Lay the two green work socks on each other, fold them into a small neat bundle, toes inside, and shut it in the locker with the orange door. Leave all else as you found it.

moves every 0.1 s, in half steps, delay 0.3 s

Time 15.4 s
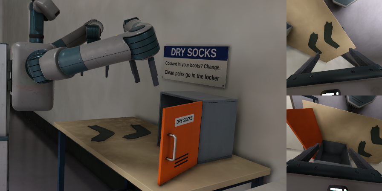C508 R506531597530593523439500579128e497489496 L432531675498587550400500496128e418462720

B510545504
B509540503
B507534502
B506528502
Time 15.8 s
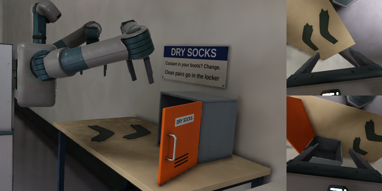C508 R501531621529593523438500579128e493489521 L426532698497587549400500495128e411462744

B505522502
B503517501
B502510500
hold
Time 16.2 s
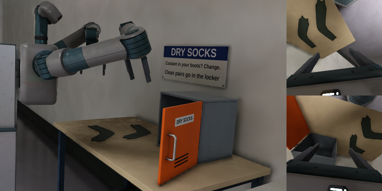C508 R498531635529593523438500578128e491489536 L423532712497587549400500494128e408462759

hold
hold
hold
hold
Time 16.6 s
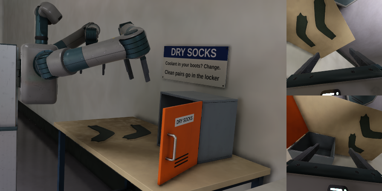C508 R498531639529593523437500578128e490489542 L422531716497587549400500494128e406462764

hold
R488510508500504502460 L496512508496498498460e488500510
R478526514500510504460 L496528514492494496460e470496520
R458556526498518508460 L496556528486488494460e448500540
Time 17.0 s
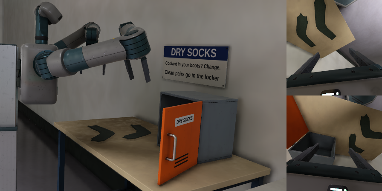C508 R498531638529593524437500578128e490489541 L422531715497587550400499494128e407462764

R440580540496526510500 L496582542480482492460e440532564
R426600550496530514500 L496600554474480490460e434572588
R422608556496534514460 L496610558470478488478e430604602
R420612556496536516460 L496612558470478486500e420616602
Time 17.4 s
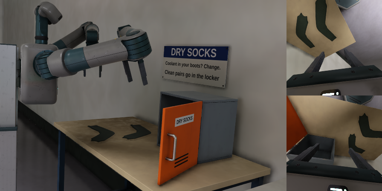C508 R494537641528594521443498582128e492489544 L422537718496589545401501489069e402461766

R418612554496536516460 L496612556470476486500e408618594
R416610552498536516482 L496610554470476486500e400626582
R416610552498536516500 L498610554470476488500e392632573
R418610552498536516500 L498610554472476488500e386624561
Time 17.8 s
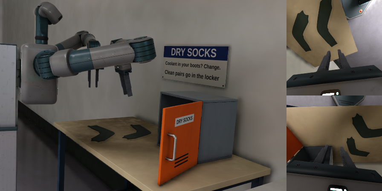C508 R481556650524596513461497592040e498493561 L422556728497596529403505476032e391475782

R420612552498536516500 L500610556472476488500e380612547
R420612552498536516500 L500608556472476486500e376596533
R418610552498536516500 L500608554472478486500e378582523
R418610552498536516500 L500608554472478486500
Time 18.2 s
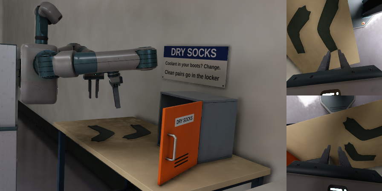C508 R468575660517598507482496598032e502502581 L422576738501599512408505461032e373496795

R418610552498536514500 L502606554472478486500
R420608552498534514500 L502604552472476488500
R426602548498532514500 L502596550474478488500
R440580538498526512500 L502576540480482490500
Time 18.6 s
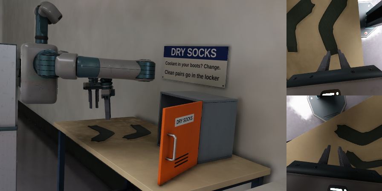C508 R454594669509600502504497600032e502516600 L422595747507600495415504448032e352511800

R458556524500518508500 L502552528486488492500
R478528512500510504500 L502526512
L500510502
hold
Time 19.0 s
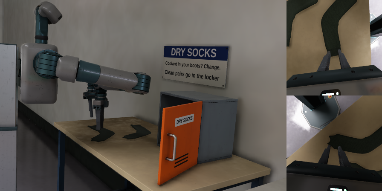C508 R442611677501600499522501598032e497533614 L423611756515597482422500438032e339519800

hold
R498498498502500500500
hold
L500496496
R500498498 L502496494
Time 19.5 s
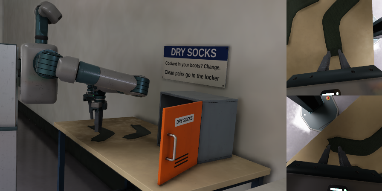C508 R440614679500600499525501597032e496537616 L423613757516597480423500436032e337521800

hold
hold
hold
hold
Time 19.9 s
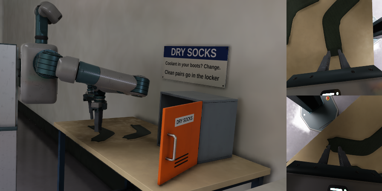C508 R440614679500600500525500597032e496537616 L423613757516597480423500436032e337521800

R500518498 L498516498500498500500
R500538500 L498536496
R500554500500502500500 L498552496
R502556500 L500556496500498500500e520514502
R502556498 L498556496e520512502
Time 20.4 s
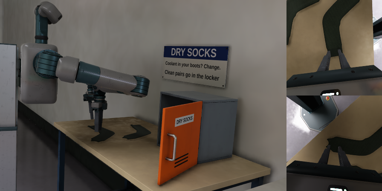C508 R440614679500600500525500597032e496537615 L423614757517597480423500436032e337521800

R502554498 L498552496
R500536498 L498534496
R498518498
L498508498500498500500
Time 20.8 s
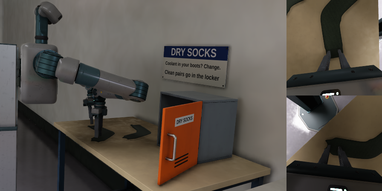C508 R441624679500600500526500597032e495544615 L423623757516597480424500435032e340523800

hold
hold
hold
R500506498 L496506498
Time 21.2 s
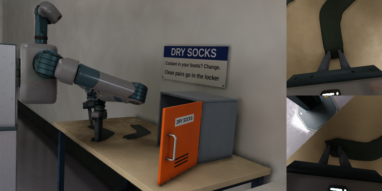C508 R441627679500600500526500597032e494546615 L423627756517597480424500435032e342524800

R500504498 L496504500
hold
R500502498500502500490 L496504498500500500490
R500502502
R500502504500500500490 L498504498500500500490
R502502508500500500490 L498504498500500500490
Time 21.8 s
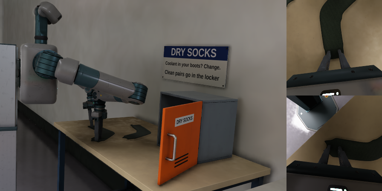C508 R441627679500600500526500597032e494546615 L423627756517596480424500435032e341524800

R502502510500500500494 L498504500500500502494
R504502512500500500494 L498504500500500502494
R504502512
hold
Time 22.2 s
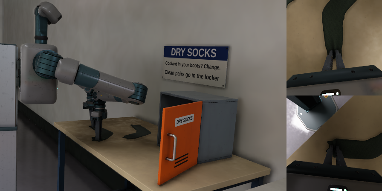C508 R441627680500600500526500597012e494546615 L423627756517596480424500435012e341524800

hold
R500504500
L498504498502500500500
hold
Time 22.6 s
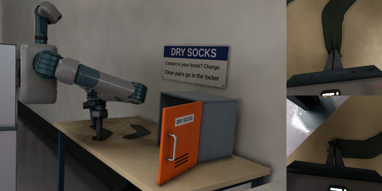C508 R442627682500600500526500597004e493546616 L423627756517596480424500435004e342524800

hold
hold
hold
R502478506 L500476494
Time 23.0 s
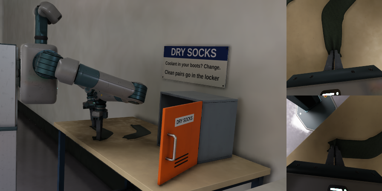C508 R442627682500600500526500597004e493546617 L423627756517597480424500435004e342524800

R504454514 L504446490
R506426520 L510416486
R504412520 L512398480
R504396520 L514382478
R506386522 L518368476
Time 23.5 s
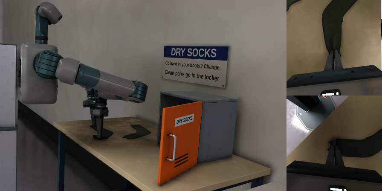C508 R442623684500600500526500597004e494544617 L424622756517597480424500435004e341524800

R506378524e504450516 L520360474e512456502
R510378524e502420522 L522362476e522454502
R518390526498504500500 L534376480500504500500e538458500
R532406528498506500500 L550396490500506500500e552462500
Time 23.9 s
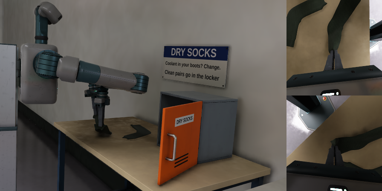C508 R443606688500600500526500597004e495534620 L427602753517597481424500435004e340519800

R552436530500510500500 L576428504498510500500e576466498
R572462532500512500500 L602456518498512500500
R590484532500516500500 L622480529500516500500
R596494534500516500500 L634494533500518500500
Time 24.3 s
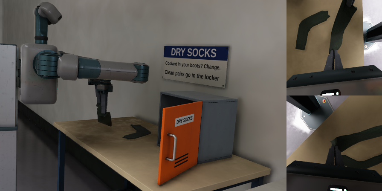C508 R447587693500600499528501596004e495520623 L433582750517597480423501436004e344511800

R598500534502518500500 L636500537502520500500
R598500534502518498500 L636502537502518500500
R600502532502518498500 L636500539502518498500e628498467
R600500532500518498500 L638502539502518498500
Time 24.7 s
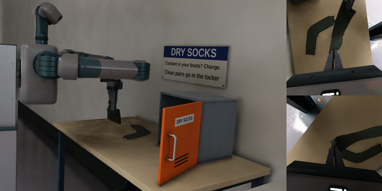C508 R462584699499600499536501593004e496517622 L454578755514596478417499444004e362508799

R600502534500518498500 L638502539502518498500
R598500534502518498500 L636502539502518498500
R596500534502518498500 L632502537502518498500
R590500530502516498500 L622502537502516498500
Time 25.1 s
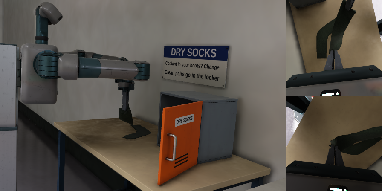C508 R479585705499600499546501589004e496518621 L477578762511597476411499454004e383507794

R572500524502512498500 L598502528502514498500
R550500516502510498500 L568502520502510498500
R528498508 L536500510
L514498504
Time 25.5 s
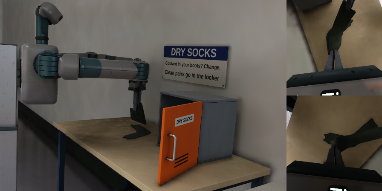C508 R496585711499600499555501584004e494518625 L500579768508596475407498463004e406510783

hold
L500498498502500498500
hold
hold
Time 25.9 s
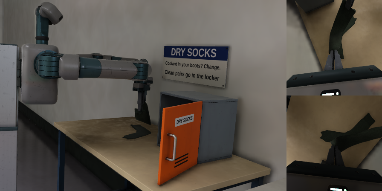C508 R501585713500600500558500582004e493518628 L507579770508596475406499467004e416511775

L498498498
hold
hold
hold
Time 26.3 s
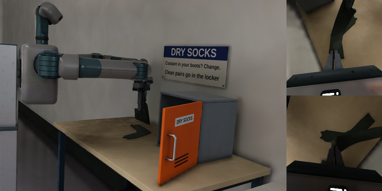C508 R501585713500600500558500582004e493518627 L507579770509597475406500467004e416511775

hold
hold
hold
hold
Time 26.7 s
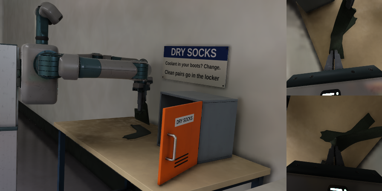C508 R501585713500600500558500582004e494518627 L507579770509597475406500467004e416511776

hold
hold
hold
R498508498 L498508496
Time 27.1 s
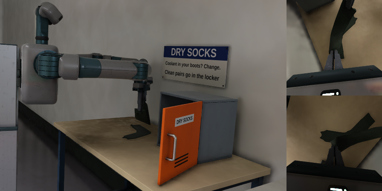C508 R501585713500600500558500582004e494518627 L507579770509597475406500467004e416511776

R498520496 L498522496
R498542496 L498548496
R496560494 L498566498
R492572492 L494578500
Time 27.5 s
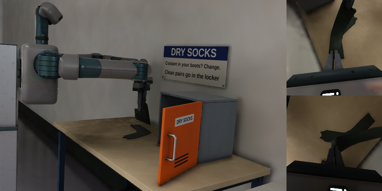C508 R501586713500600500558500582004e493518627 L507580770509597475406500467004e416511776

R486572490 L490580502
R482568488 L486576506
R478564486 L482572510e500536498
R476560482 L480568512
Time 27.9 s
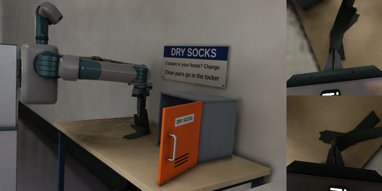C508 R500596712500600500558500582004e493523627 L507591771509597475406500467004e416517775

R476558482 L480564514
R474552480 L480560516
R474548480 L480554520502500500500
R472544478 L480550520
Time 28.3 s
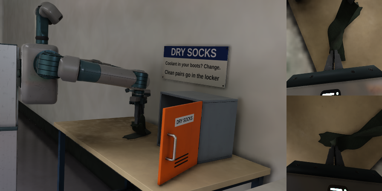C508 R497608710500600500558500582004e493530626 L504604773509597475406500467004e415523776

R474544478 L480548518
R478540482 L482544518
R482534486 L484540516
R486530492 L486534516
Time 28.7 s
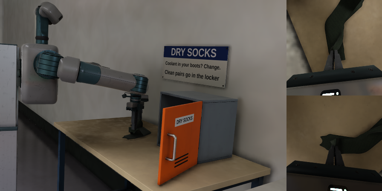C508 R493616707500600500558500582004e494535623 L501614776509597476406500467004e413528777

R490528494 L486532514
R490526494 L486530514
R490526494500500500509 L488528512500500500509
R490518492 L492518506
